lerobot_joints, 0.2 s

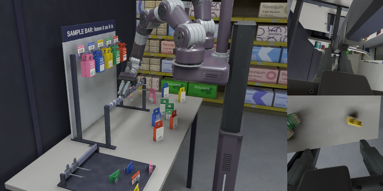R joints 50 13 39 123 0 6 -50, 217 -378 1079, 0 0 -100, -1 -100 0, 94. L joints -37 52 41 63 136 -69 161, 403 114 1027, 1 80 -60, -100 1 -1, 15. Torso joints 919. Base. Camera -136 1253 1480, 32 -88 -35, -94 -35 1
{"right_j1.pos": 50.4, "right_j2.pos": 12.9, "right_j3.pos": 38.8, "right_j4.pos": 122.5, "right_j5.pos": 0.4, "right_j6.pos": 5.7, "right_j7.pos": -50.3, "right_grip.pos": 100, "left_j1.pos": -36.6, "left_j2.pos": 52.5, "left_j3.pos": 40.7, "left_j4.pos": 63.3, "left_j5.pos": 135.7, "left_j6.pos": -68.5, "left_j7.pos": 160.7, "left_grip.pos": 16, "t1.pos": 919.4, "forward.pos": 0.0, "left.pos": 0.0, "turn_left.pos": 0.0}

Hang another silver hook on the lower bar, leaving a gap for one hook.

{"right_j1.pos": 50.4, "right_j2.pos": 13.0, "right_j3.pos": 38.8, "right_j4.pos": 122.4, "right_j5.pos": 0.3, "right_j6.pos": 5.8, "right_j7.pos": -50.3, "right_grip.pos": 100, "left_j1.pos": -36.7, "left_j2.pos": 52.8, "left_j3.pos": 40.6, "left_j4.pos": 63.1, "left_j5.pos": 135.8, "left_j6.pos": -68.4, "left_j7.pos": 160.7, "left_grip.pos": 6, "t1.pos": 919.3, "forward.pos": 0.0, "left.pos": 0.0, "turn_left.pos": 0.0}
